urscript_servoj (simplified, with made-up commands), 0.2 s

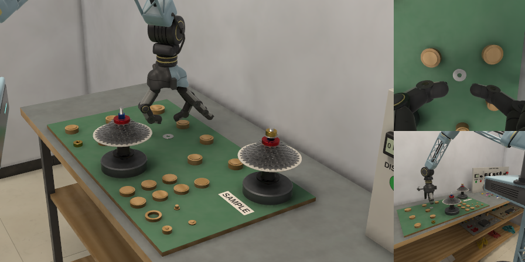R joints -40 56 7 88 -10 37 45, 583 528 65, 0 0 -100, 99 13 0, 36, tips 0 -31 157, 30 124 157, 0 29 160, -30 122 159. Torso joints 601. Camera 300 -976 740, 22 88 -42, 97 -24 1
servoj([-0.7044, 0.9750, 0.1267, 1.5375, -0.1765, 0.6434, 0.7878])
rq_move(195)
set_thumb([0.000, -0.031, 0.157])
set_index([0.030, 0.124, 0.157])
set_middle([0.000, 0.029, 0.160])
set_ring([-0.030, 0.122, 0.159])
set_torso([0.601])

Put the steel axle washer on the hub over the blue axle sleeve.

servoj([-0.7050, 0.9757, 0.1264, 1.5366, -0.1764, 0.6439, 0.7880])
rq_move(196)
set_thumb([0.000, -0.031, 0.158])
set_ring([-0.030, 0.126, 0.155])
